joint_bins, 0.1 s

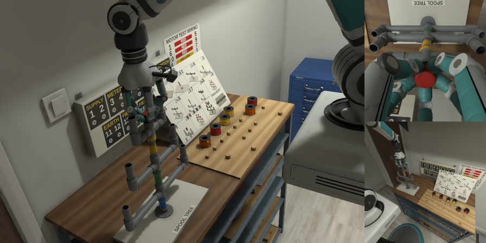R joints -24 18 103 -2 60 -15, 529 199 366, -1 -3 -100, 78 63 -3, 20, tips 0 -18 146, 17 -6 146, 11 14 147, -10 15 146, -17 -5 147. Torso joints 861. Base. Camera 12 757 767, 51 -70 -50, -84 -54 -10

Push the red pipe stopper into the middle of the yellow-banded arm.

128 130 129 128 125 128 8 128 128 128 128 128 128 128 128 128 128 128 128 128 128 128 128 128 128 128
